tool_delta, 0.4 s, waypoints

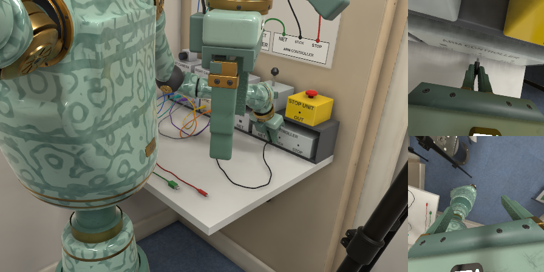R 35 160 374, 0 100 0, -21 0 -98, 110. L 263 556 1177, 36 87 34, 68 0 -73, 10. Base. Camera 611, 2 43 90, 100 -4 0

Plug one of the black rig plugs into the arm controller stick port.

R500500500 L504502501500500500490 B500500500
